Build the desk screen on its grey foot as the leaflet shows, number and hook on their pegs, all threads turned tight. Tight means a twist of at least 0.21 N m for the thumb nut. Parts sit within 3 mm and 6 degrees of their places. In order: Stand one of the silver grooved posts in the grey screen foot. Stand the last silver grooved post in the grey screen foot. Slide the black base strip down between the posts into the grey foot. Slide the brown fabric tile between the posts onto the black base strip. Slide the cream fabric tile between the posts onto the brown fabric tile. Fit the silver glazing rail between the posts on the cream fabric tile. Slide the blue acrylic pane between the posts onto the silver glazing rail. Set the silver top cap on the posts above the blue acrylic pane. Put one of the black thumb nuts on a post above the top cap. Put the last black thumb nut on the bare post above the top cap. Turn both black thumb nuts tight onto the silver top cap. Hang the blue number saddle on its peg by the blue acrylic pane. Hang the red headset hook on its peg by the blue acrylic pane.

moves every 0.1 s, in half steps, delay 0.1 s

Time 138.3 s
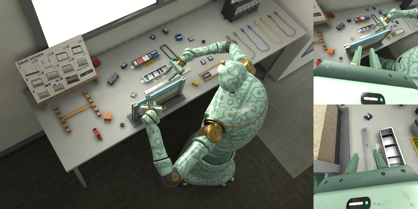C562 R547955539437565457444500583044e652907573 L517876446505564576600499494023e541864341

R499548504
R500554503500502500500
R502550501
R501542498
R500524500
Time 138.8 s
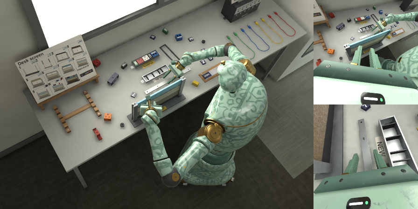C562 R547967540437565458445500583044e651913570 L517876446505564576600499494023e541864341

hold
hold
hold
R503500500
R502504501
R500508500
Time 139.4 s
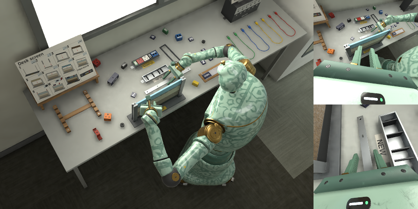C562 R547969540437565458445500583044e651914569 L517876446505564576600499494023e541864341

R498508499
R501510498
R500500500
hold
hold
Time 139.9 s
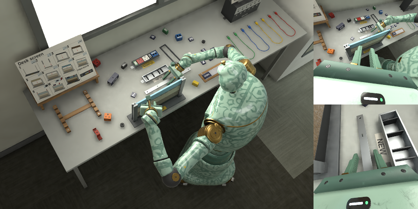C562 R547970540436565458445500583044e651914569 L517876446505564576600499494023e541864341

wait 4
R503498500
hold
hold
hold
R500498500500500500460
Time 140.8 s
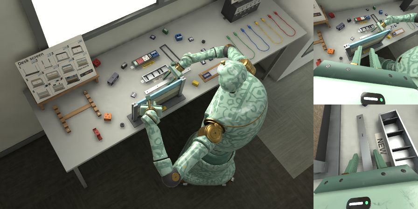C562 R547970540437565458445500583044e651914569 L517876446505564576600499494023e541864341

R500498500500500500460
R500500500500500500475
hold
R500488500
R498468499
R491444489
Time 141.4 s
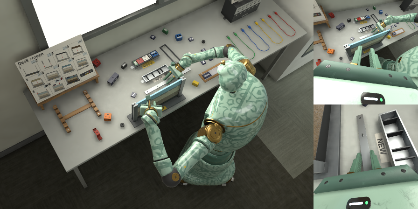C562 R547968540437565458445500583025e651913570 L517876446505564576600499494023e541864341

R478428473
R465422458
R455422448
R452422442
R452420442
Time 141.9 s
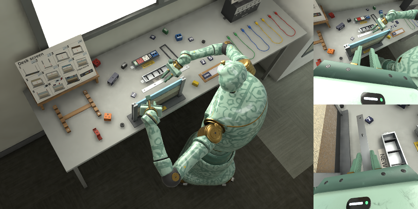C562 R539950531437565458445500583025e642909571 L517876446505564576600499494023e541864341

R454422444
R454422444
R452422442
R452424442
R452424442
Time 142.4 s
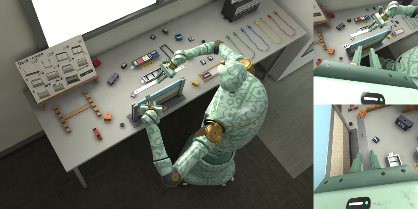C562 R526930516437565458445500583025e624904568 L517876446505564576600499494023e541864341

R454422444
R454424444
R454426446
R461434453
R469446462
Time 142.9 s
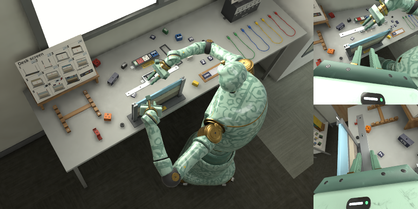C562 R514911502437565458445501583025e606895561 L517876446505564576600499494023e541864341

R481466476
hold
R500496497502500501500
hold
hold
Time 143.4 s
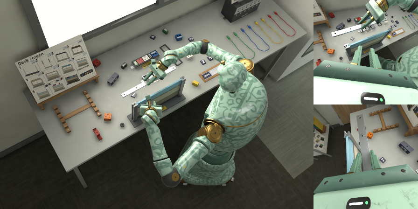C562 R510906497436565458445500583025e602892558 L517876446505564576600499494023e541864341

hold
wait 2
R518496489
R533496478
R547496467
R553496461
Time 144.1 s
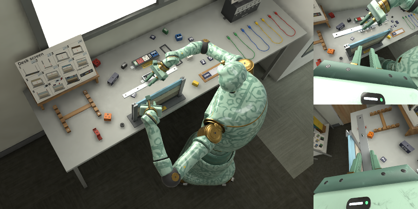C562 R514905495436565459445499584025e603892560 L517876446505564576600499494023e541864341

R554498459501502498500
R548498463
R536504473
R522510484
R511514494
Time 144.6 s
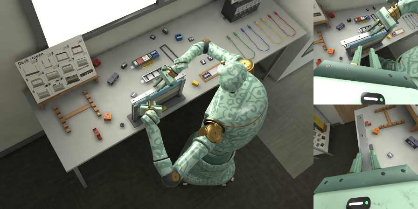C562 R526906486436565460446499584025e605894560 L517876446505564576600499494023e541864341

R505512497
R501508498
hold
hold
hold
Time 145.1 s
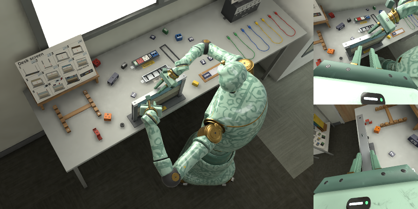C562 R526909485436566459446499584025e605895560 L517876446505564576600499494023e541864341

R503502500499498502500
R503506500
R501508498499498502500
R501504498500496500500
R501502498
R501500498500498500500
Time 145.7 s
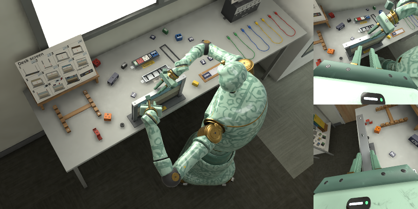C562 R526910485436565458445500584025e606896560 L517876446505564576600499494023e541864341

R503500500500500500500
R503500500499502502500
R500500500499504502500
R500498500500504500500
hold
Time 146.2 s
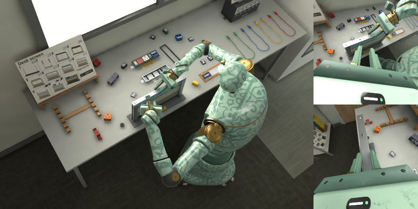C562 R526911485436564459446500584025e606897560 L517876446505564576600499494023e541864341

R503500500500500500500
R503504500
R501506498
R501506498
R501506498
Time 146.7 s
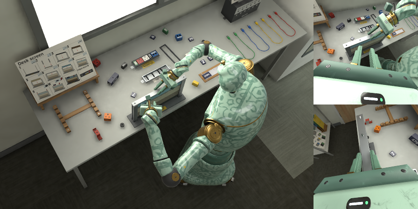C562 R526912485436565459446500584025e606898560 L517876446505564576600499494023e541864341

hold
hold
R501500498500500500521
hold
hold
hold
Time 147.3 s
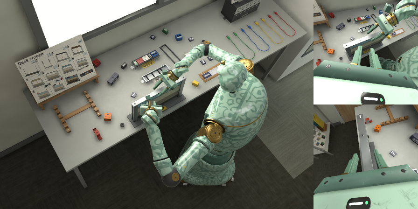C562 R526913485436565459446500584046e606898560 L517876446505564576600499494023e541864341

R502496501
R503476503
R505458510
R522460538502504494500
R543474569504506490500
R557488590505508486500
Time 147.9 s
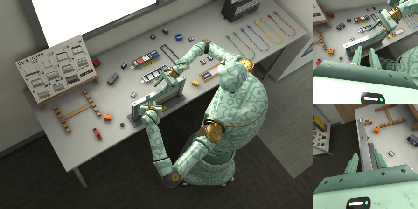C562 R529906490437567461447500585046e610892565 L517876446505564577600499494023e541864341

R561500598505508486500
R562506599506508484500
R564510601504508483500
R564516601504508483500
R562522599504508483500
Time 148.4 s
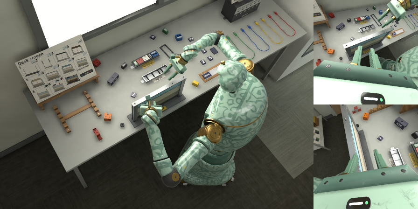C562 R545906515443576468454503589046e632887577 L517876446505564577600499494023e541864341

R562528596506510484500
R562534596506510484500
R560540595506508484500
R559546594504508483500
R559546591504508483500
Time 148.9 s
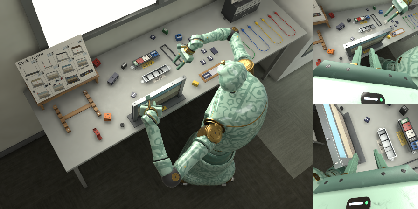C562 R561914540452584475461505592046e654884581 L517876446505564577600499494023e541864341

R560546592506508484500
R560546592506510484500
R560546589506510484500
R559546591506508484500
R559546591506508484500
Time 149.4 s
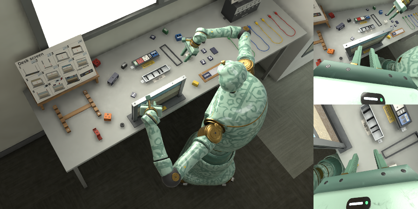C562 R576926564462591482470506595046e670880580 L517876446505564576600499494023e541864341

R560546589506508484500
R559544591506510484500
R559544591506510484500
R559544591506508484500
R562544591507508485500
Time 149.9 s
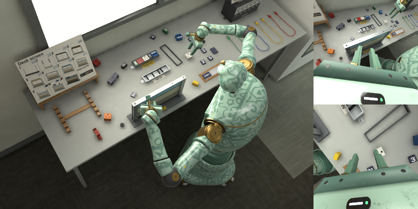C562 R592938587474596489478506597046e676879578 L517876446505564576600499494023e541864341

R560544589507508485500
R560544589506510484500
R559546591506510484500
R557544590506508484500
R557544590506508484500
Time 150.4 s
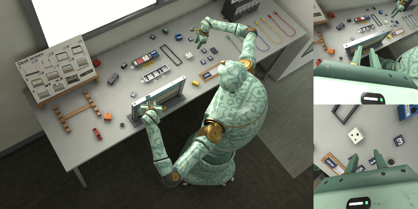C562 R607950611487599494486504599046e675881578 L517876446505564576600499494023e541864341

R557542587507508485500
R554540581506508487500
R545532571505506488500
R533524553505504491500
R518512529505502494500
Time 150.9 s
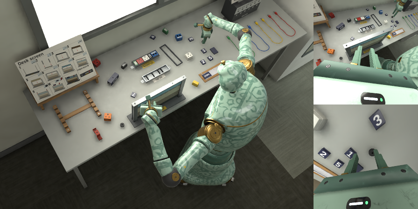C562 R621960632498600498493502600046e666886579 L517876446505564576600499494023e541864341

hold
hold
hold
hold
hold
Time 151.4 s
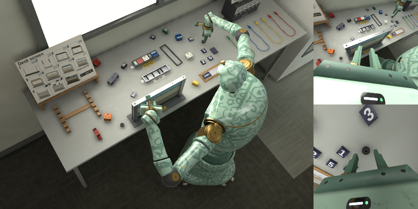C562 R623961634500600500493500600046e665887579 L517876446505564576600499494023e541864341

hold
R503518500
R507536498
R507542498
R501534498
R500524500
